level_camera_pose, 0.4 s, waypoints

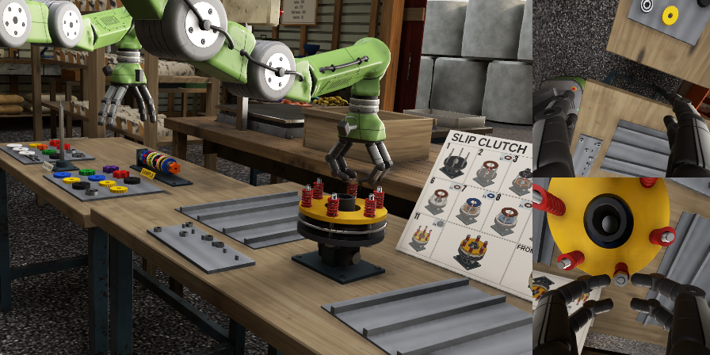R 207 273 1207, 0 100 0, -82 0 58, 24, tips 18 -20 131, 18 20 131, -18 20 130, -18 -19 130. L -358 215 1568, 0 100 0, 56 0 83, 126, tips 19 74 147, 18 -74 147, -18 -74 146, -18 74 147. Base. Camera 1250, 1 22 98, 100 -6 0
R552568552500600500418500558024t500500500i500500500m500500500r500500500 L411554642500600500556500583126t500500500i500500500m500500500r500500500 B500500500

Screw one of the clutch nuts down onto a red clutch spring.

R548568552500600500404500472024m500499501 Lt500499501i500501500r500501499
